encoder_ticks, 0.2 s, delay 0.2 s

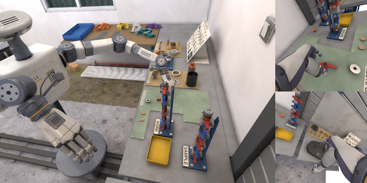R joints 121 47 -96 98 85 -80 52, 589 -211 404, 0 0 -100, 100 0 0, 96, tips 15 -12 123, 21 106 124, 4 106 125, -13 107 122, -28 104 102. L joints 76 60 -95 57 131 -50 -42, 623 437 62, -12 -23 -97, -90 44 0, 32, tips 15 -14 124, 15 -79 125, 6 -43 74, -10 -40 66, -21 -39 59. Torso joints 655. Camera 906 -331 833, -41 62 -67, 87 48 -9
3427,2583,957,3161,3010,1132,2634,96,15,-12,123,21,106,124,4,106,125,-13,107,122,-28,104,102,2918,2726,967,2700,3539,1480,1565,32,15,-14,124,15,-79,125,6,-43,74,-10,-40,66,-21,-39,59,655

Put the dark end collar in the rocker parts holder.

3427,2582,957,3160,3011,1132,2634,96,15,-12,123,21,106,124,4,106,125,-13,107,122,-28,104,102,2892,2715,979,2680,3549,1485,1541,32,15,-15,124,15,-79,125,7,-44,74,-10,-40,66,-21,-39,59,655
